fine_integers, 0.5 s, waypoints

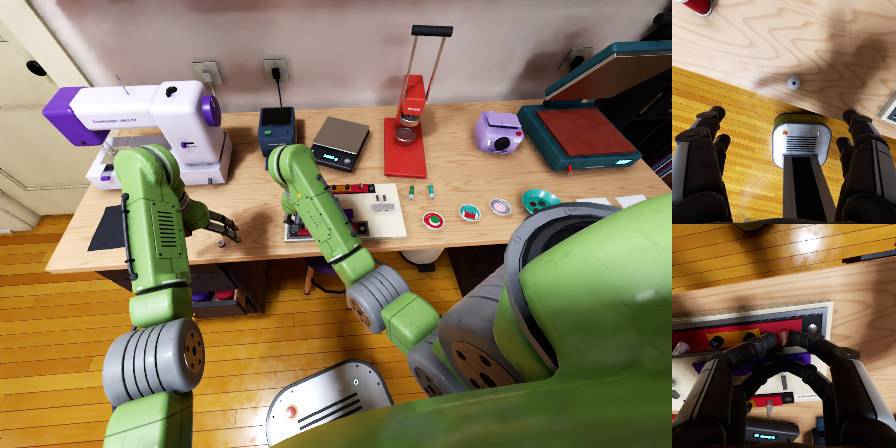R 538 -112 46, 13 -6 -99, 42 91 0, 14, tips 18 -15 146, 18 15 146, -18 10 144, -18 -10 144. L 535 147 95, 0 0 -100, 0 -100 0, 126, tips 18 74 147, 18 -74 147, -18 -74 147, -18 74 147. Camera 99 -26 696, 51 -21 -84, -37 -93 0
53779,-11152,4578,6389,29347,-464,1374,1826,-1464,14605,1842,1510,14622,-1842,997,14420,-1842,-961,14424,53490,14652,9463,-31413,-2,39,12610,1842,7400,14657,1842,-7407,14654,-1842,-7407,14654,-1842,7408,14654

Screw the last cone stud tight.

53634,-9358,4525,-10119,28362,680,1878,1826,-1753,14692,1842,1686,14620,-1842,1720,14675,-1842,-1709,14644,53500,14603,9394,-31404,-3,37,12610,1842,7401,14657,1842,-7407,14654,-1842,-7407,14654,-1842,7408,14653
